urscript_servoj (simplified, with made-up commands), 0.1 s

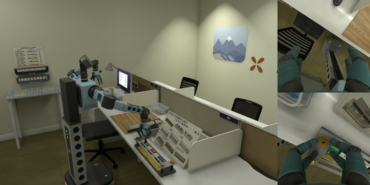R joints 73 106 -96 98 92 -67 61, 297 -575 840, 0 1 -100, 35 -94 0, 31, tips 19 -24 131, 19 23 131, -19 23 131, -19 -23 131. L joints 151 84 -115 127 -62 114 -22, 310 321 1126, 0 1 -100, 34 -94 -1, 112, tips 19 66 131, 19 -66 131, -19 -66 131, -19 66 131. Torso joints 678. Base. Camera -634 -1800 1672, 56 78 -28, 81 -59 -2
right: servoj([1.2816, 1.8528, -1.6809, 1.7182, 1.6013, -1.1747, 1.0707])
right: rq_move(184)
right: set_thumb([0.019, -0.024, 0.131])
right: set_index([0.019, 0.023, 0.131])
right: set_middle([-0.019, 0.023, 0.131])
right: set_ring([-0.019, -0.023, 0.131])
left: servoj([2.6334, 1.4589, -1.9993, 2.2131, -1.0858, 1.9983, -0.3877])
left: rq_move(0)
left: set_thumb([0.019, 0.066, 0.131])
left: set_index([0.019, -0.066, 0.131])
left: set_middle([-0.019, -0.066, 0.131])
left: set_ring([-0.019, 0.066, 0.131])
set_torso([0.678])
set_base([0.000, 0.000, 0.0000])

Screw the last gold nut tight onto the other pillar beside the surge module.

right: servoj([1.3022, 1.8168, -1.6834, 1.6565, 1.6105, -1.1976, 0.3382])
left: servoj([2.6352, 1.4558, -1.9976, 2.2093, -1.0823, 2.0005, -0.3876])
set_torso([0.676])
set_base([0.000, 0.000, -0.0001])
